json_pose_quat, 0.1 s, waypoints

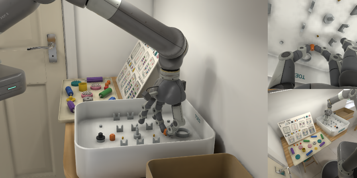R 661 305 61, -4 2 -100, -94 34 5, 9, tips 0 -18 174, 30 96 176, 0 15 177, -30 96 176. Base. Camera 1130 -534 539, -55 77 -34, 81 58 0
{"arm": {"position": [0.661, 0.305, 0.061], "rotation": [0.009, 0.573, -0.819, -0.021], "gripper": 0.009, "thumb": [0.000, -0.018, 0.174], "index": [0.030, 0.096, 0.176], "middle": [0.000, 0.015, 0.177], "ring": [-0.030, 0.096, 0.176]}, "base": [0.000, 0.000, 0.000]}

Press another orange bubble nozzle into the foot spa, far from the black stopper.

{"arm": {"position": [0.660, 0.303, 0.045], "rotation": [0.016, 0.574, -0.818, -0.024], "gripper": 0.000, "thumb": [0.000, 0.012, 0.158], "index": [0.030, 0.095, 0.176], "middle": [0.000, -0.032, 0.147]}}
